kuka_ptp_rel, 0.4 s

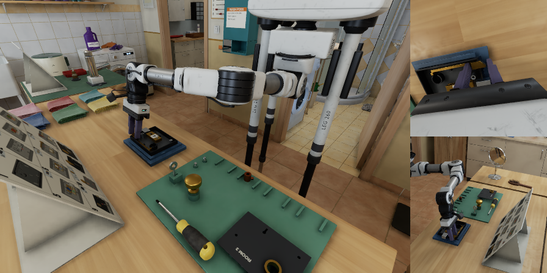R joints 4 102 93 92 93 85 -85, 647 -431 41, 26 -5 -96, -20 -98 0, 36. Torso joints 599. Base. Camera 1050 165 435, -70 -48 -52, -56 83 -1

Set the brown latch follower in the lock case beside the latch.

PTP_REL {A1 -0.62, A2 1.55, A3 -1.24, A4 0.53, A5 -1.04, A6 1.23, A7 -0.81}
